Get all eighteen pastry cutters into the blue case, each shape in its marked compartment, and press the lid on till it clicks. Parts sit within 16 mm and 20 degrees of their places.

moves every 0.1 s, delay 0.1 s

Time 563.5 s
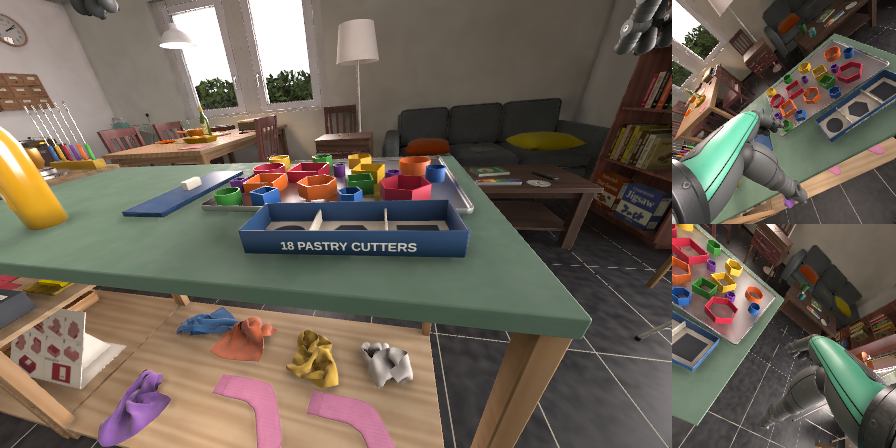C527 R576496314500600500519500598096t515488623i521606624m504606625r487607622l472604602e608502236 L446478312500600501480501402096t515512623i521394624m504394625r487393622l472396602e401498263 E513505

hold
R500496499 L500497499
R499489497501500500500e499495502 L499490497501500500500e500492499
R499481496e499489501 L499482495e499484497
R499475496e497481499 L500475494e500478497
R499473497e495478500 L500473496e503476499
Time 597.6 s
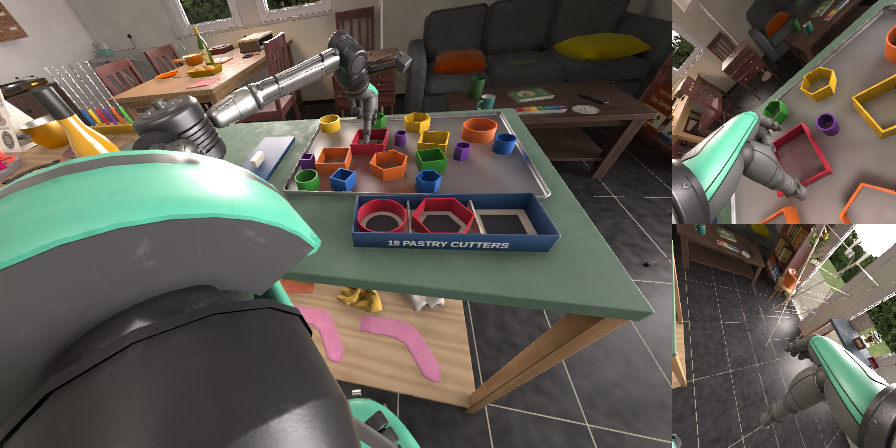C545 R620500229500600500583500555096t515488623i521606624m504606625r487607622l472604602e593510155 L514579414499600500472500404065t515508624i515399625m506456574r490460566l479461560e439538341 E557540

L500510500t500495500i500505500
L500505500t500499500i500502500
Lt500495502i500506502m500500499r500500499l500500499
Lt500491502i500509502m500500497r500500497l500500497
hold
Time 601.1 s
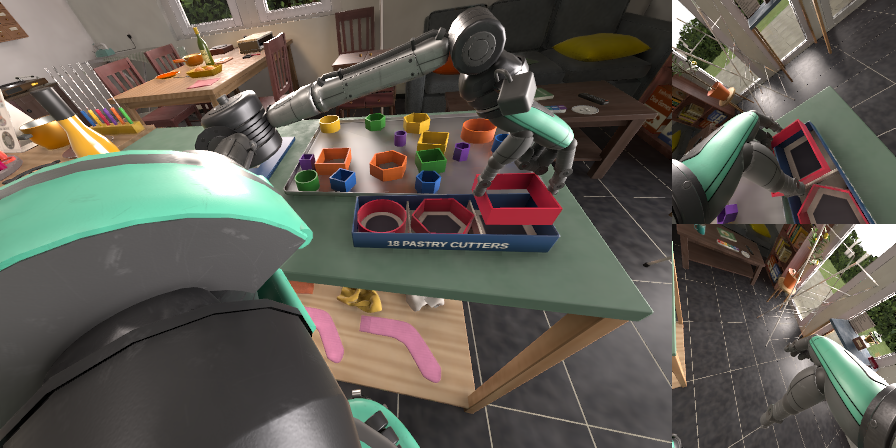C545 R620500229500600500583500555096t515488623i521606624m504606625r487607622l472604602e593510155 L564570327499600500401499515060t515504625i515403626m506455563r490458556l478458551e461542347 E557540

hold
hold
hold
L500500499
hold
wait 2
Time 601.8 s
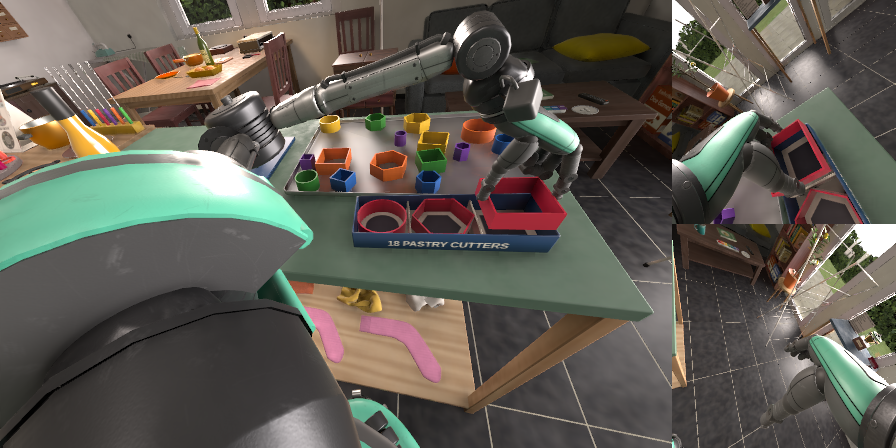C545 R620500229500600500583500555096t515488623i521606624m504606625r487607622l472604602e593510155 L564571326500600500401500515060t515504625i515403626m506455563r490458556l478458551e461542347 E557540

L502501500
L503504501
L502507500
L501509500
L500510500
L499511500t499494501i500506501r500499500
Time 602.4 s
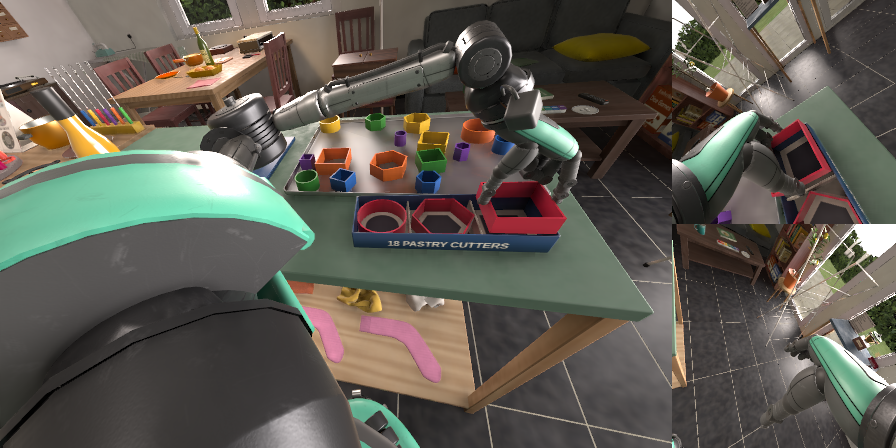C545 R620500229500600500583500555096t515488623i521606624m504606625r487607622l472604602e593510155 L565574326500600500401500515060t515504625i515403626m506455563r490458556l478458551e461543347 E557540

L499509500t500498500i500502500
L500507500t500501500i500499500r500501500
Lt500501500i500499500r500501500
Lt500502500i500498500
hold
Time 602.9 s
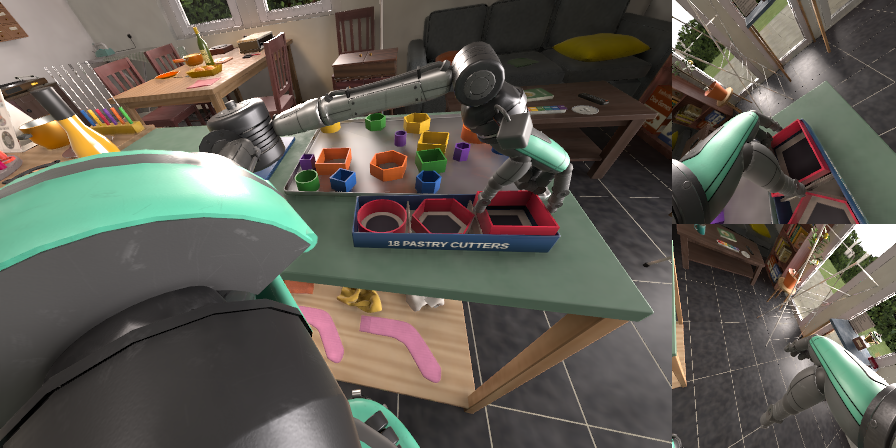C545 R620500229500600500583500555096t515488623i521606624m504606625r487607622l472604602e593510155 L565578327500600500401500515063t515506624i515401625m506455563r490458556l478458551e461544347 E557540

hold
Li500499500m500501504r500500503l500501503
Lt500501500m500501506r500501503
Li500499500r500501507l501502506
L500498500m500500506l500501503
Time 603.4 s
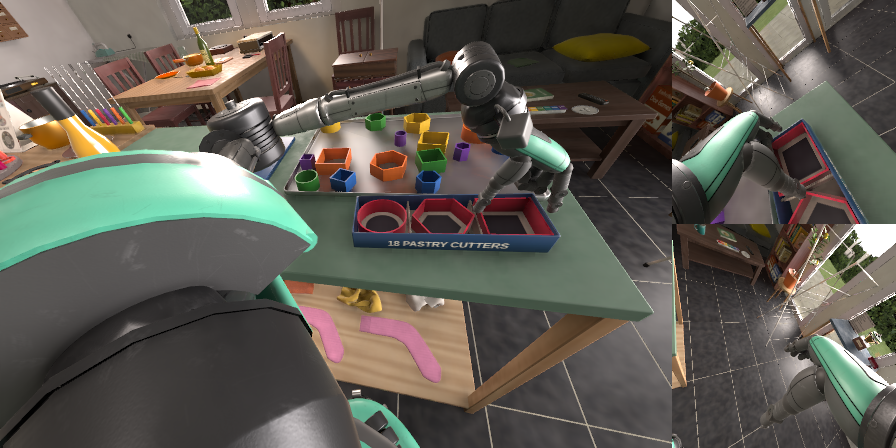C545 R620500229500600500583500555096t515488623i521606624m504606625r487607622l472604602e593510155 L565578327500600500401500515065t515507624i515399625m506456567r490459559l478459554e461544347 E557540

L500493500m500500506l500500503
L497489503r500500502l500500502
L490485512r500500502
L482485523499501500500t500496500i500504500m500500501r500500502l501501502
L474490533499504500500r500500502l501501502
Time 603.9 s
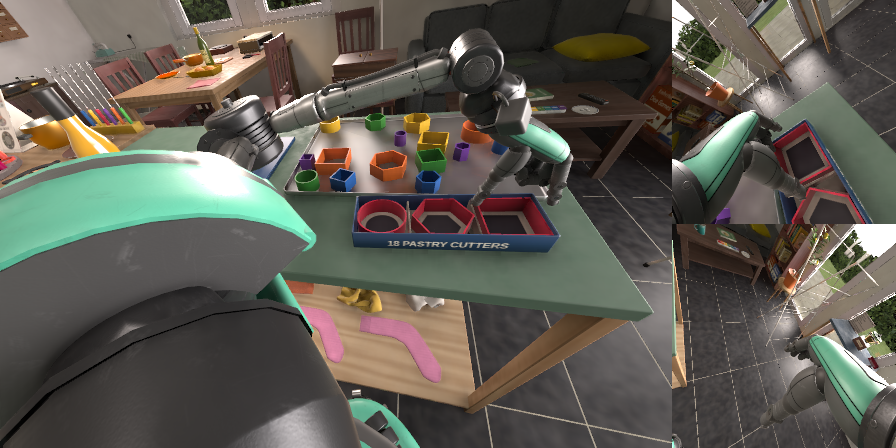C545 R620500229500600500583500555096t515488623i521606624m504606625r487607622l472604602e593510155 L562573330500600500401500515065t515508624i515399625m506456574r490459565l478460558e457542346 E557540

L470495539500506500500t500496500i500504500
L468498541500506500500t500497501i500503501l501500500
L468499541500506500500t500499500i500501500
L468500541500506500500
L468500541500507500500
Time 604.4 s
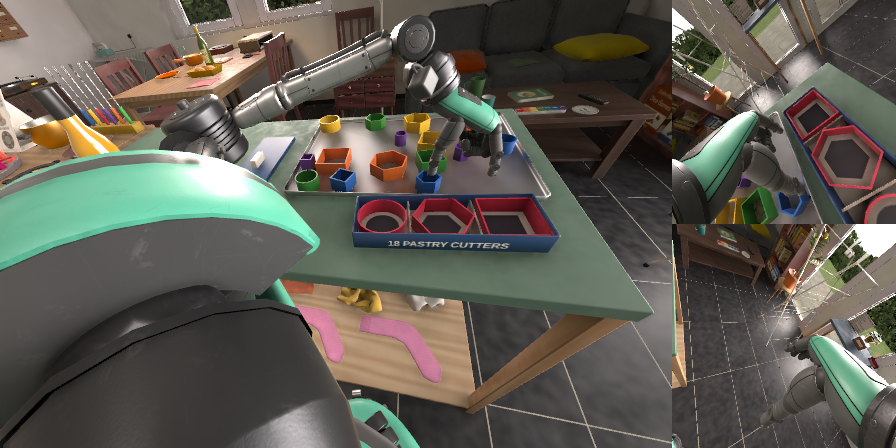C545 R620500229500600500583500555096t515488623i521606624m504606625r487607622l472604602e593510155 L546571351500600500403500525057t515502625i515405626m506456574r490460566l479461559e443539343 E557540

L468501541500507500500
L468501541500507500500
L469503541500506500500
L471505538500505500500
L475509531500504500500
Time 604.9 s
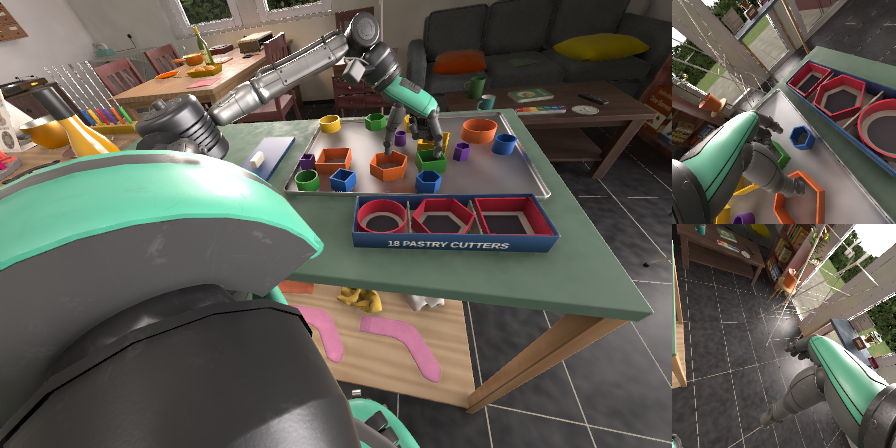C545 R620500229500600500583500555096t515488623i521606624m504606625r487607622l472604602e593510155 L529572373501600500407501536057t515503625i515404625m506456574r490460566l479461559e439538341 E557540

L481511523
L489511513
L496508505
L499504501
L500501500
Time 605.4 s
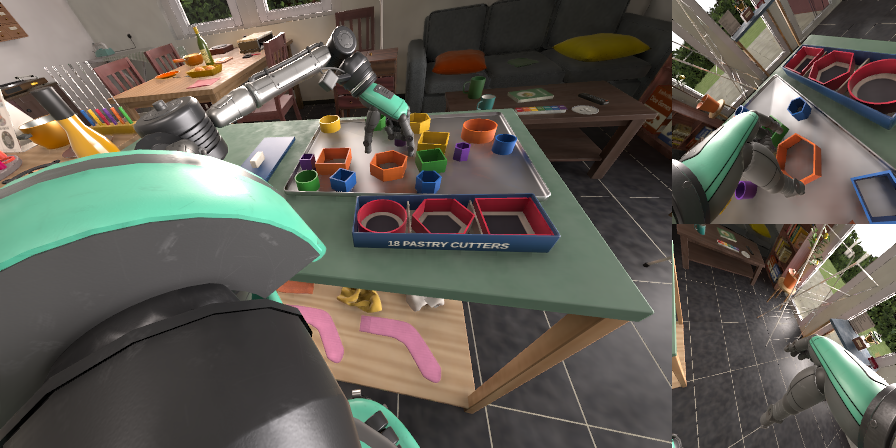C545 R620500229500600500583500555096t515488623i521606624m504606625r487607622l472604602e593510155 L522577381500600500408501539057t515503625i515404625m506456574r490460566l479461559e439539341 E557540

hold
L500500500
hold
L500500500
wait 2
L500506500500501500500
L499512500t500498500i500503500
L499513500t500496500i500505500
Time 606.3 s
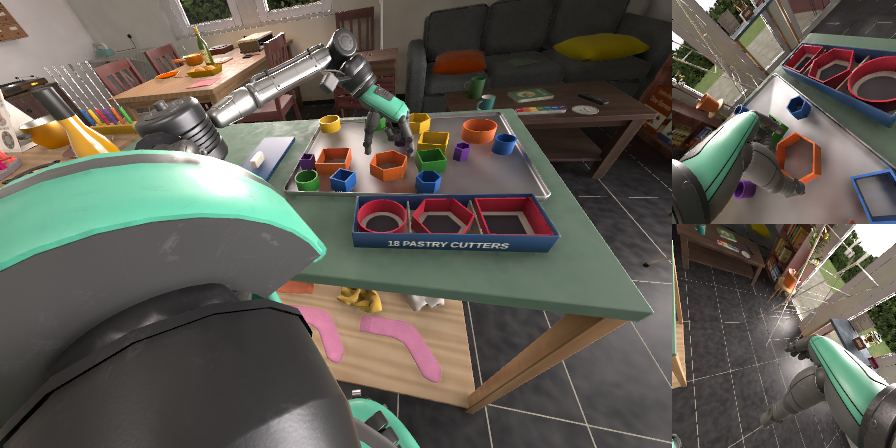C545 R620500229500600500583500555096t515488623i521606624m504606625r487607622l472604602e593510155 L522579381500600500408500540057t515503625i515404625m506456574r490460566l479461559e439539341 E557540

L499510500t500496500i500505500
Lt500496500i500504500
Lt500499500i500502500
L500500500t500494501i500506501m500500499r500500498l500500499
Lt500491501i500509501m500500497r500500497l500500497
L500499500
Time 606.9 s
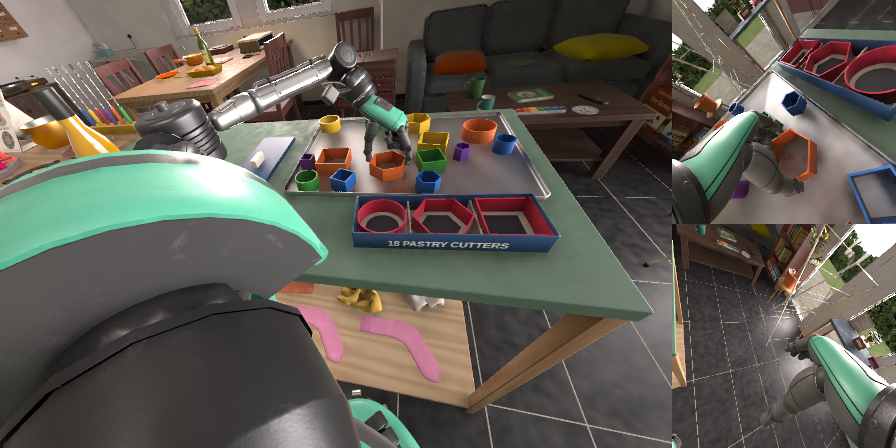C545 R620500229500600500583500555096t515488623i521606624m504606625r487607622l472604602e593510155 L522582381500600500408500540052t515499625i515409625m506456574r490460565l479461559e439539341 E557540

L500495500i500509500m500500497r500500497
L500489500i501509500m500500497r500500497l501500498
L500479499m500500497l501500498
L502471494500501500500t500491500m500500497r500500497l500500498
L507472479500503500500m500500497r500500497l500500498
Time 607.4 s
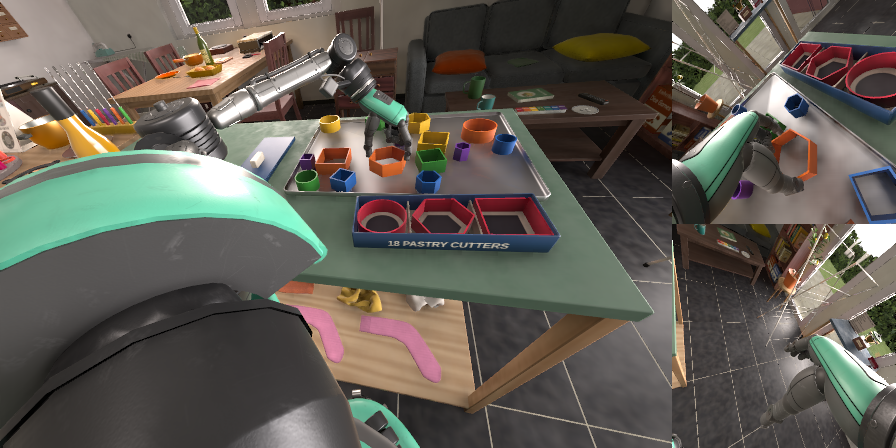C545 R620500229500600500583500555096t515488623i521606624m504606625r487607622l472604602e593510155 L522576381500600500408500540051t515499625i515410625m506456569r490460561l479461555e439538341 E557540

L512479463500504501500
L515488454500506501500m500500497r500499497l500499498
L516495451500508500500
L516499451499509500500
L516499451499509500500t501491501m500499498r499499499l500499499
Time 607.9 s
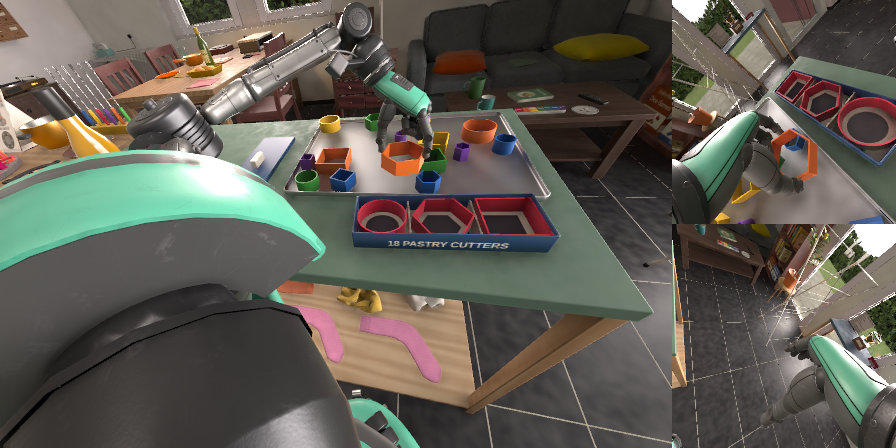C545 R620500229500600500583500555096t515488623i521606624m504606625r487607622l472604602e593510155 L529568360500600501413499549050t515499624i515410625m507456565r491459557l479460552e437537340 E557540

L516500450499509500500
L516501452500508499500
L514502458500507499500r500499499l500499499
L511503465499505500500
L507503477
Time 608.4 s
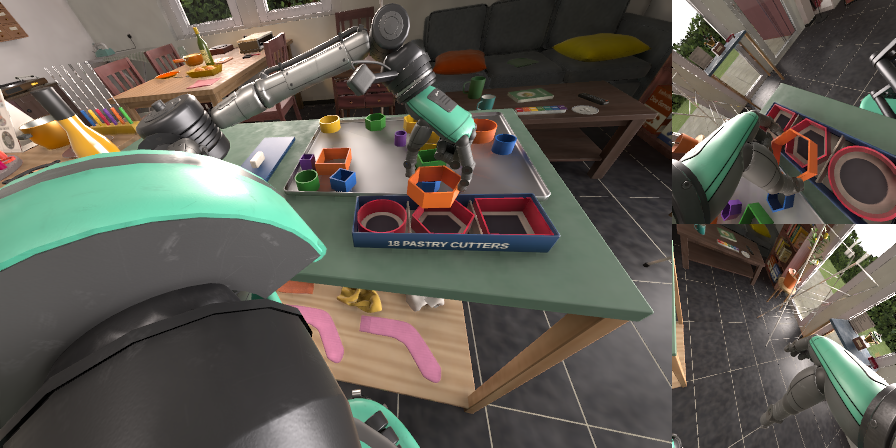C545 R620500229500600500583500555096t515488623i521606624m504606625r487607622l472604602e593510155 L537569335500600501421499561051t515499625i515410625m507455563r490458556l478458551e441539342 E557540

L504504488500501500500
L501503495
L500501498
L500500499
hold
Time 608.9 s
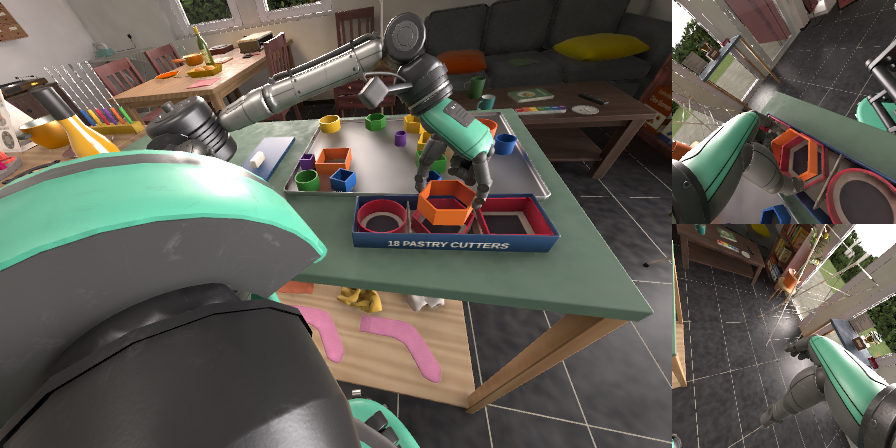C545 R620500229500600500583500555096t515488623i521606624m504606625r487607622l472604602e593510155 L539571330500600500422499563051t515499625i515410625m507455563r490458556l478458551e442539342 E557540

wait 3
L500501500
L500504500
L500507500
L500510500
L500511500
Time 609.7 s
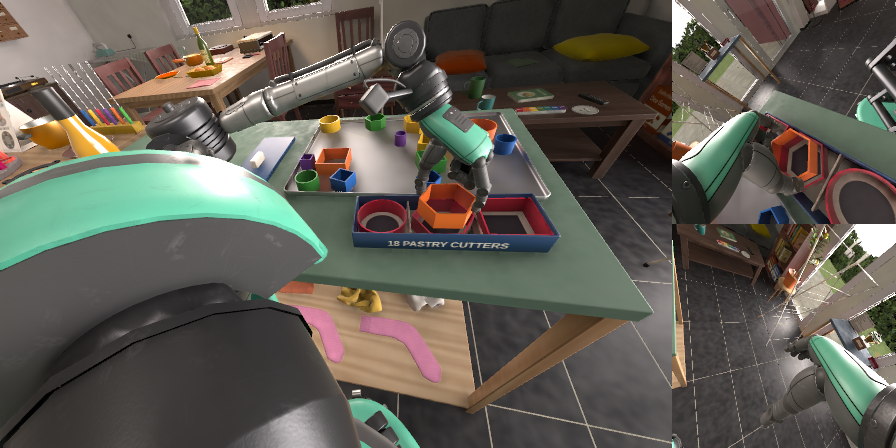C545 R620500229500600500583500555096t515488623i521606624m504606625r487607622l472604602e593510155 L539574330499600500422499563051t515499625i515410625m507455563r490458556l478458551e442540342 E557540

L499511500t500493500i500506500
L499510500t500498500i500502500
L500507500t500501500i500499500
L500503500t500502500i500499500
Lt500502500i500498500
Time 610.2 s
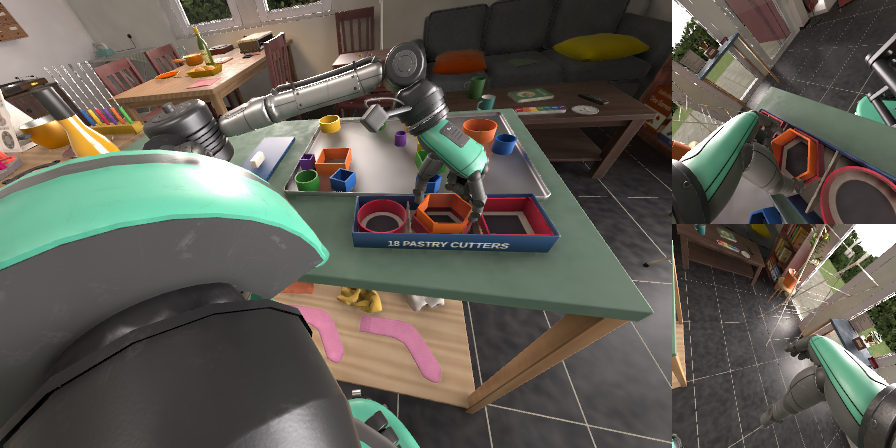C545 R620500229500600500583500555096t515488623i521606624m504606625r487607622l472604602e593510155 L539578330500600500422499563054t515500624i515409625m507455563r490458556l478458551e441540342 E557540

L500500499t500502500i500498500
Li500498500
Li500497500m500501503r500501502l500501502
Lm500501506r500501503l500501503
Lr500502507l501502506
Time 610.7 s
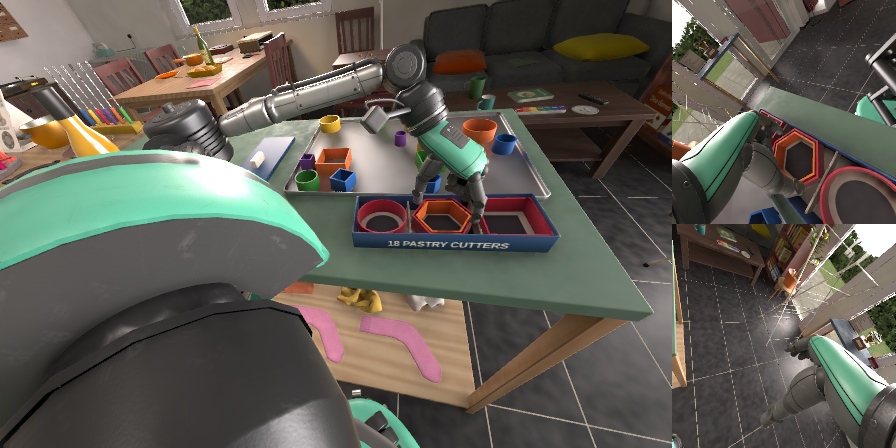C545 R620500229500600500583500555096t515488623i521606624m504606625r487607622l472604602e593510155 L539578330500600500422499563057t515502624i515405625m507456566r490459557l478459552e441540342 E557540

L500496500m500500506r500501506l501501503
L499490501m500500506
L494486508500497500500r500500502l500500502
L487485517500494500500i500499500r500500502
L482488522500490500500r500500502
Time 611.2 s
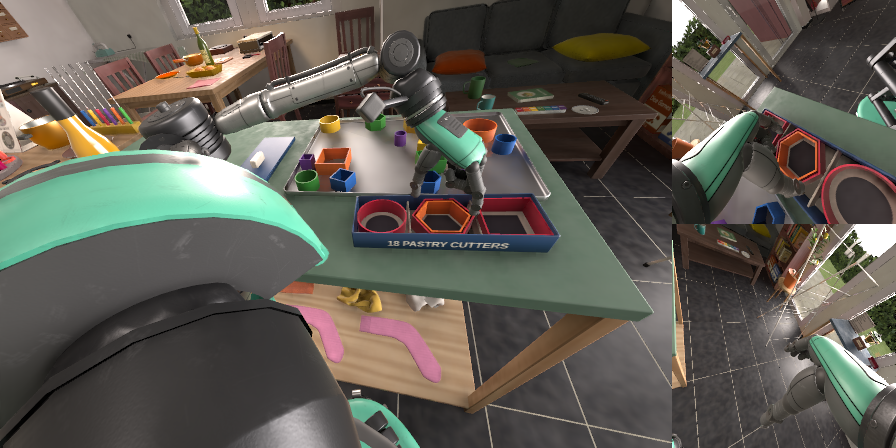C545 R620500229500600500583500555096t515488623i521606624m504606625r487607622l472604602e593510155 L536573334500600500419499559057t515502624i515404625m507456574r490460564l478460557e438538340 E557540

L482493523500486500500r500500502l500500502
L484497521500483500500
L486499518500481500500e479492487
L487500517500481500500l501501501e480492486
L487499517500482500500
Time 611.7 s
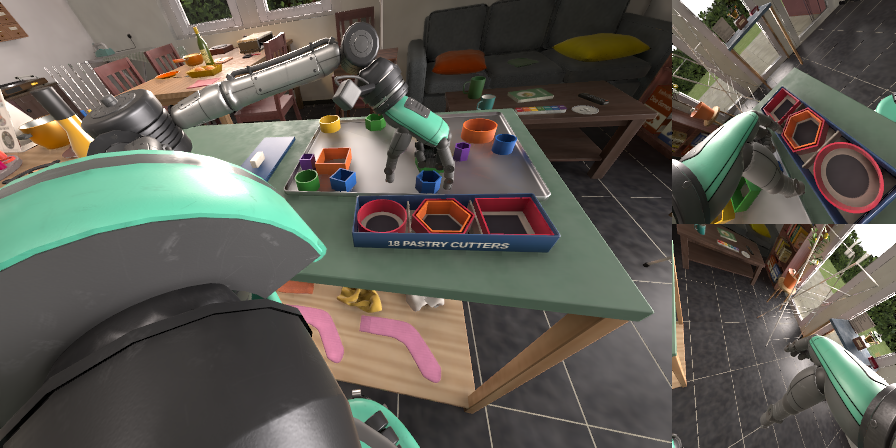C545 R620500229500600500583500555096t515488623i521606624m504606625r487607622l472604602e593510155 L528571344500600500405500532057t515502624i515404625m506456574r490460566l478460559e427532333 E557540

L486500517500482500500
L486500517500482500500
L487500518500482500500
L487500517500482500500
L487500517500482501500
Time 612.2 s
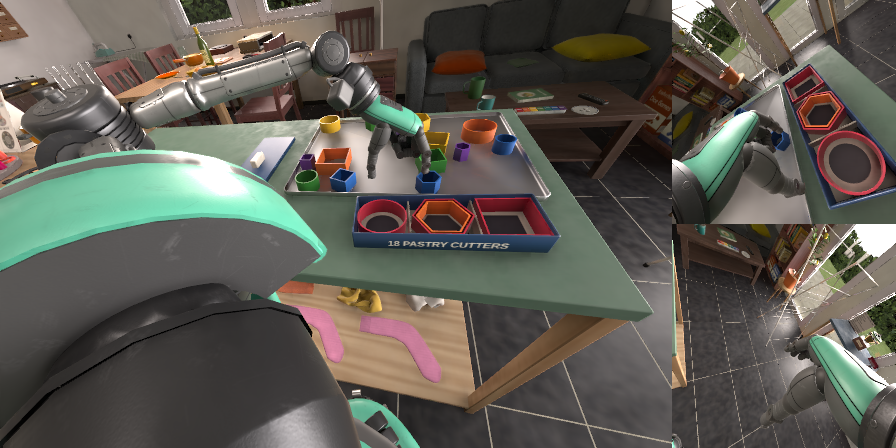C545 R620500229500600500583500555096t515488623i521606624m504606625r487607622l472604602e593510155 L521571354500600500400500499057t515502624i515404625m506456574r490460566l479461559e419527326 E557540

L487499517500482501500
L487499517501481500500
L487500517501481500500
L487500517500482500500
L487500517500482500500
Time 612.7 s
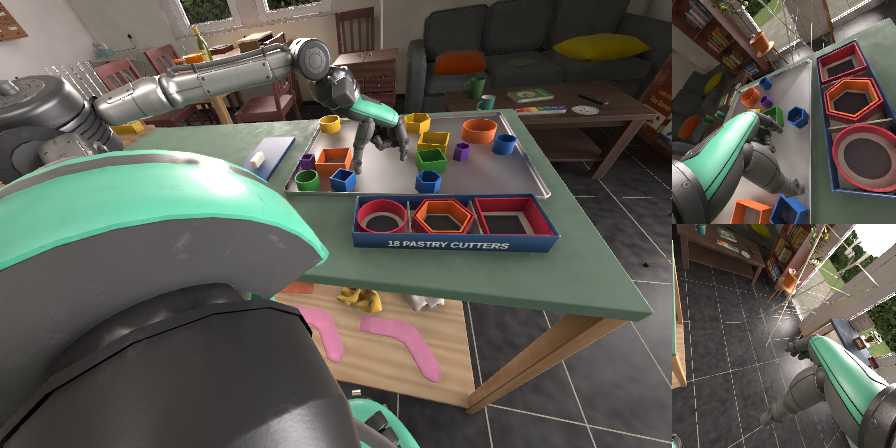C545 R620500229500600500583500555096t515488623i521606624m504606625r487607622l472604602e593510155 L514571363500600500406500465057t515502624i515404625m506456574r490460566l479461559e415523321 E557540

L486500517500482500500e496496493
L486500517500482501500
L486500518500482501500
L487500517501482500500
L487500517501482500500
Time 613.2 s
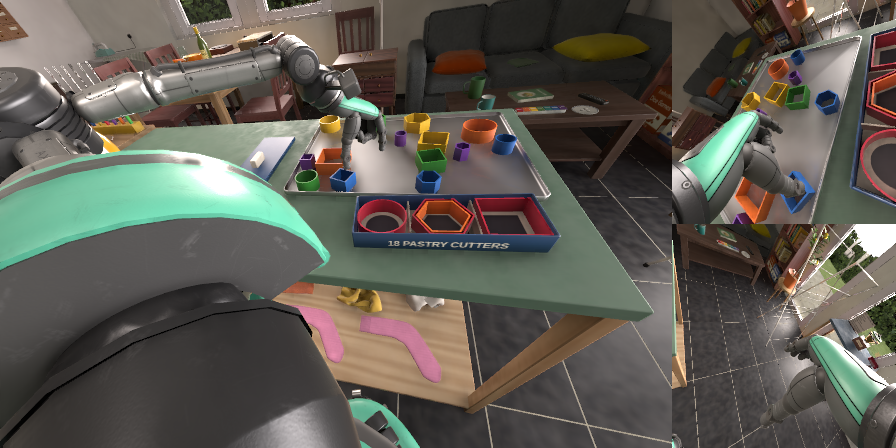C545 R620500229500600500583500555096t515488623i521606624m504606625r487607622l472604602e593510155 L507571372500600500423500436057t515502624i515404625m506456574r490460566l479461559e413520318 E557540

L487500517500482501500
L487500517500481501500
L487500517500481500500
L487500517500482500500
L486501517500482500500
